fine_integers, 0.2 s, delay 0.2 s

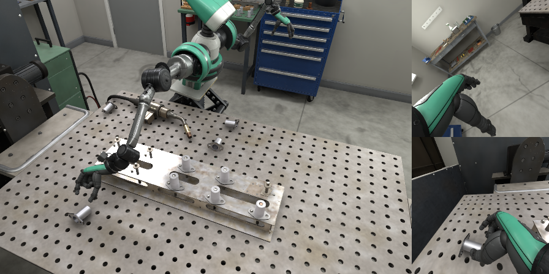R -13 -946 91, -7 -70 -71, -99 10 0, 32, tips 15 14 125, 15 79 126, 7 43 74, -10 40 66, -22 39 60. L 368 468 230, 0 0 -100, -100 0 0, 96, tips 15 12 123, 21 -106 124, 4 -106 125, -13 -107 122, -28 -104 102. Base. Camera 644 -1380 916, -30 70 -64, 92 39 0
-1279,-94574,9146,16571,-18363,6823,3223,1524,1402,12453,1491,7935,12569,666,4316,7393,-998,3999,6610,-2158,3903,5978,36782,46788,22997,22208,-22219,59,9600,1502,1201,12308,2111,-10568,12423,396,-10622,12529,-1255,-10690,12155,-2814,-10441,10220,0,0,0

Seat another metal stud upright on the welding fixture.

-1199,-94513,7266,16560,-18352,6838,3253,1547,1409,12454,1487,7948,12569,667,4329,7344,-1006,4045,6570,-2136,3903,5981,36775,46804,22999,22211,-22221,57,9600,1502,1201,12308,2111,-10568,12423,396,-10622,12529,-1255,-10690,12154,-2814,-10441,10220,1,1,0
